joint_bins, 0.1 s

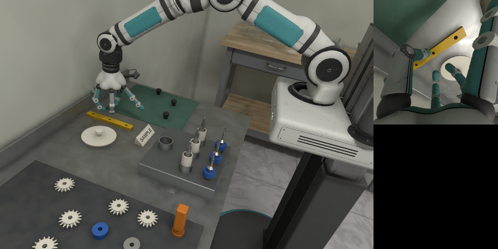R joints -4 60 67 0 53 -81, 731 47 75, -1 0 -100, 9 100 0, 46, tips 0 -31 147, 112 -36 130, 18 25 146, -18 25 146, -111 -36 131. Torso joints 734. Base. Camera 274 879 638, 15 -82 -54, -95 -27 15

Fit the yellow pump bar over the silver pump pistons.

128 131 124 128 129 127 74 128 128 128 128 128 128 128 128 128 128 128 128 128 128 128 128 128 128 128
